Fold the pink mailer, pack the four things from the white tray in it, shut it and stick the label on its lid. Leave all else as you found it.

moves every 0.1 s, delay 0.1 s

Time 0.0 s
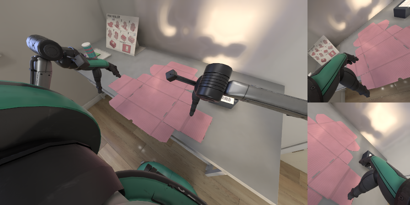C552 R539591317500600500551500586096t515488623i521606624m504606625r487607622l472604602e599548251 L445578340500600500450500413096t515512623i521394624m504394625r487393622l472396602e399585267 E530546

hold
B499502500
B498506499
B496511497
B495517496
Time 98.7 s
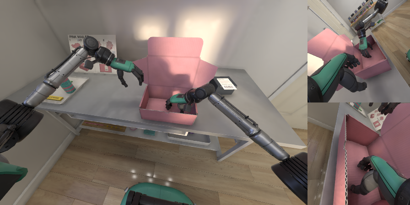C546 R528621343500600500424500564062t515508624i521585625m504585625r487586622l472588609e592583260 L470581358522598502402522498062t515492624i521415625m504414625r488414621l472412610e401561290 E510538

Rm500502501 L449495536502481478500
Rt501501501 L460496543503482482500
L474497550503484485500l499498499
Rm500503501 L491498556503488488500e528498527
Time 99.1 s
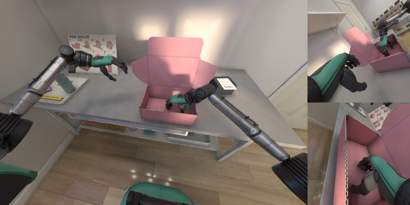C546 R528621343500600500424500564062t515508624i521586625m504585625r487586622l472588609e592583260 L452578374547587514416549476062t515492624i521415625m504414625r488414621l473413610e396564284 E510538

L506500555503492491500e538491534
L524500533502496495500l500497499
Rm499503501 L536501507501498499500
L535501488501499502500
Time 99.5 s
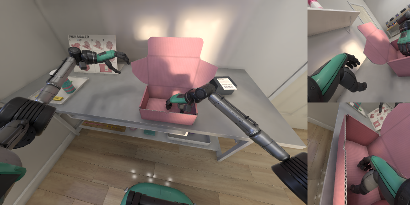C546 R528621343500600500424500564062t515508624i521586625m504585625r487586622l472588609e592583260 L456577391556580521426560469062t515492624i521415625m504414625r488414621l473414610e408562294 E510538

Rm499504502 L527500479500499503500
L515499471499498503500
L508498466498498504500
L505497462497497506500i501499500e467492473
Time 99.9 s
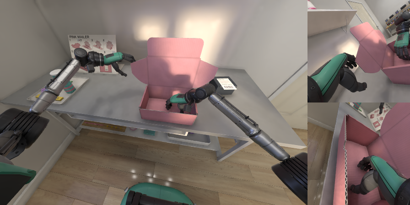C546 R528621343500600500423500564062t515508624i521586625m504585625r487586622l472588609e592583260 L466576381552583523424556467062t515492624i520415625m504414625r488414621l473414610e403567288 E510538

L508496461496497508500
Rt500500501 L515496463496496508500
Rm500505501 L523497467496496508500
L530498474497496506500
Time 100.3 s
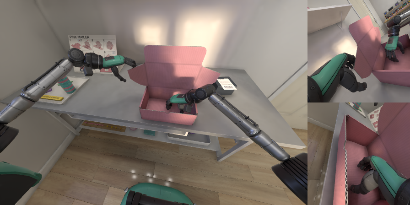C546 R528621343500600500424500564062t515508625i521586625m504584626r487586622l472588609e592583260 L470575365541589521421546460062t515492624i520415625m504414625r488414621l473414610e390563278 E510538

Rm500506500 L536499480497495504500
Rt500498499i500499500m500503500 L537500488498496502500
Rt500503500i500497501m500500499 L533500494499497501500i502500500
Rt500508499i500494500m500497499 L524500500500498500500i502501500
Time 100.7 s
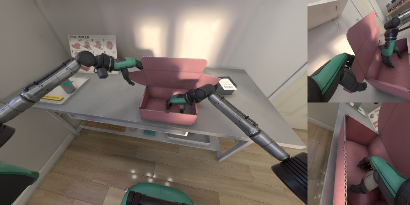C546 R528621343500600500424500564063t515508625i521585625m504586625r487586622l472588609e592583260 L482575358535591521422541453063t515492624i520413625m504414625r488414621l473414610e390560278 E510538

Rt500510500m500496500 L515500502500498500500
Rt500508500i500496500m500498500 L508501502i502502500
Rt500506500i500498500
Rt500505500i499500500m500501500
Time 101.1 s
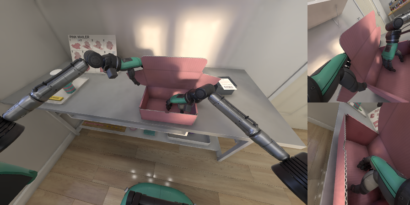C546 R528621343500600500424501565059t515508624i521582625m504583625r487586622l472588609e592583260 L488574358535591522423541451063t515492624i522414625m504414625r488414621l473414610e393562281 E510538

Rt500503500i500501500 Li500501500
Rt500502500 L500500502500499502500
Rt500501500i500502500 L490496506500491505500
Rm500502500 L479492511498483508500l499497499
L474491514493479504500i500502500
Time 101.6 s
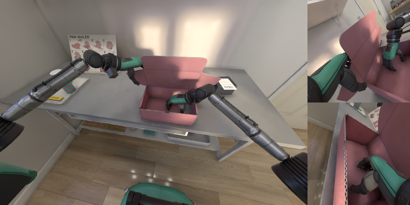C546 R528621343500600499424500564060t515508624i521583625m504584625r487586622l472588609e592583260 L486574358532592523425540447063t515492624i522414625m504414625r488414621l473414610e392561281 E510538

L477493514488479497500
L482495515483481489500
L486496516479482484500i499502500
Rt500500501 L491496518477482483500i499501500e507500509
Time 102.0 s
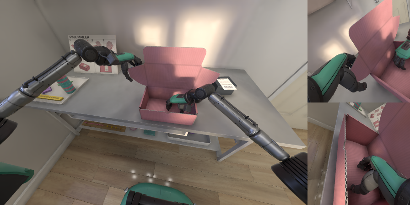C546 R528621343500600499424500564060t515509624i521583625m504585625r487586622l472588609e592583261 L477571364529594516445530422062t515492624i522415625m504414625r488414621l473414610e391558281 E510538

L495496520477482483500i499499500e511500513
L500496522479484485500e515501515
Rm500500501 L503497521482486488500
Rt500501500 L503498516487490492500
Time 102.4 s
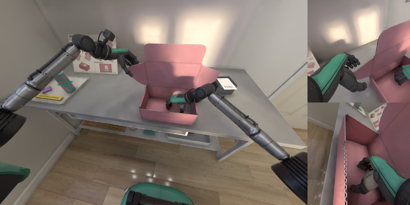C546 R528621343501600499424501564061t515508625i521584625m504585625r487586622l472588609e592583261 L475569371549587496472512405062t515492624i521415625m504414625r488414621l473414610e395558286 E510538

Rt500503499m500499500 L502499510492493495500
Rt500504499i500499500 L501500505
Rt500504500 L501500503499499500500
Rt500503500i500499500
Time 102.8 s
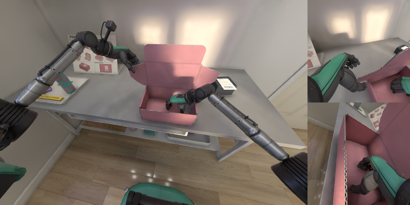C546 R528621343500600500424500564062t515508624i521584625m504585625r487586622l472588609e592583260 L476568375557581490483500401062t515492624i521415625m504414625r488414621l473414610e399559290 E510538

hold
Rt500502500i500500501 L500501500
Rt500501500
Rm500500501 L500501501t500495500i500506500m500505500r500505500l499500499
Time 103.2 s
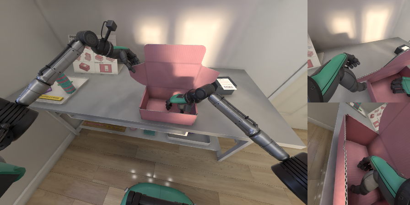C546 R528621343500600500424500564062t515508624i521584625m504585625r487586622l472588609e592583260 L476568375557582490483500401062t515492624i521415625m504414625r488414621l473414610e399559290 E510538

Ri500501500 L500501503501500500500l499500499
L501501504t500495500m500505500r500505500l499499499
L501500503502500500500t500495500i500505500m500505500r500505500l499497498
L501500503i500505500m500505500r500505500l499497498
